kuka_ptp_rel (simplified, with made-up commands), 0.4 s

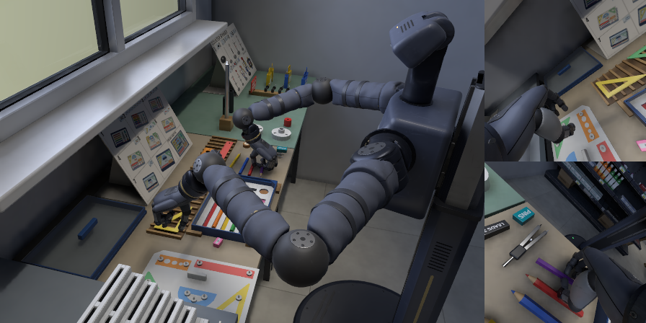R joints 79 19 -96 71 98 -103 -147, 511 -122 -2, 13 5 -99, -93 -35 -14, 1, tips 18 35 106, 19 57 107, 6 44 71, -10 40 63, -21 39 57. L joints 61 84 -61 116 59 -67 52, 500 420 131, 0 0 -100, -96 -27 0, 16, tips 15 -25 124, 15 -69 125, 6 -43 74, -10 -40 66, -21 -39 59. Torso joints 555. Base. Camera -28 1054 816, 40 -75 -52, -87 -49 3

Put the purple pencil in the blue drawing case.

R: PTP_REL {A1 2.86, A2 0.80, A3 1.46, A4 2.79, A5 4.06, A6 -0.67, A7 8.28}
R: GRIP(0.3)
R: SET_thumb({thumb_x -0.4, thumb_y 0.9, thumb_z -0.2})
R: SET_index({index_x -0.3, index_y -1.3, index_z -0.7})
R: SET_middle({middle_x 0.1, middle_y 0.1, middle_z -4.5})
R: SET_ring({ring_x 0.2, ring_y -0.2, ring_z -4.2})
R: SET_little({little_x -0.2, little_y 0.6, little_z -2.7})
L: PTP_REL {A1 0.04, A2 0.05, A3 0.03, A4 -0.01, A5 0.09, A6 0.00, A7 -0.06}
L: GRIP(15.5)
